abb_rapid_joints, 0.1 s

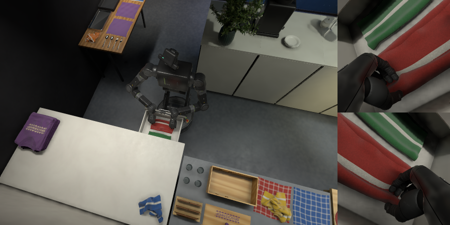R joints 19 40 -60 116 16 -79 63, 306 -146 694, -28 -1 -96, 96 0 -28, 22, tips 15 29 124, 21 66 125, 4 66 125, -13 66 122, -28 68 110. L joints 13 19 -55 110 3 -89 57, 304 48 693, -28 0 -96, -96 0 28, 23, tips 15 -29 124, 20 -65 125, 4 -67 125, -13 -68 122, -28 -70 110. Torso joints 302. Base. Camera 847 226 2453, -35 -13 -93, -26 97 -4
T_ROB_R: MoveAbsJ [19.3,39.9,-60.2,116.1,15.9,-79.4,63.3], vmax, fine, tool0;
T_ROB_R: g_MoveTo 22.3;
T_ROB_R: Set_thumb [15.3,28.9,124.2];
T_ROB_R: Set_index [20.8,66.3,125.4];
T_ROB_R: Set_middle [4.2,66.2,124.8];
T_ROB_R: Set_ring [-12.7,66.3,122.2];
T_ROB_R: Set_little [-28.4,68.2,110.0];
T_ROB_L: MoveAbsJ [13.4,19.4,-54.8,109.9,3.3,-88.5,57.1], vmax, fine, tool0;
T_ROB_L: g_MoveTo 22.9;
T_ROB_L: Set_thumb [15.0,-28.6,124.1];
T_ROB_L: Set_index [20.1,-65.4,124.9];
T_ROB_L: Set_middle [4.3,-67.4,124.7];
T_ROB_L: Set_ring [-12.9,-68.0,122.1];
T_ROB_L: Set_little [-27.9,-70.0,109.7];
Set_torso [301.6];
Set_base [0.0,0.0,0.0];

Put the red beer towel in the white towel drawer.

T_ROB_R: MoveAbsJ [19.3,40.0,-60.1,116.3,16.1,-79.6,63.3], vmax, fine, tool0;
T_ROB_R: g_MoveTo 37.1;
T_ROB_R: Set_thumb [15.3,20.1,124.0];
T_ROB_R: Set_index [20.8,72.8,125.4];
T_ROB_R: Set_middle [4.2,71.3,124.9];
T_ROB_R: Set_ring [-12.9,71.4,121.5];
T_ROB_R: Set_little [-27.4,73.2,109.1];
T_ROB_L: MoveAbsJ [13.7,19.1,-54.7,109.8,3.7,-89.4,56.9], vmax, fine, tool0;
T_ROB_L: g_MoveTo 40.5;
T_ROB_L: Set_thumb [15.3,-20.5,124.3];
T_ROB_L: Set_index [22.1,-76.2,124.9];
T_ROB_L: Set_middle [3.9,-75.2,125.1];
T_ROB_L: Set_ring [-12.9,-71.3,122.0];
T_ROB_L: Set_little [-27.0,-73.8,109.7];
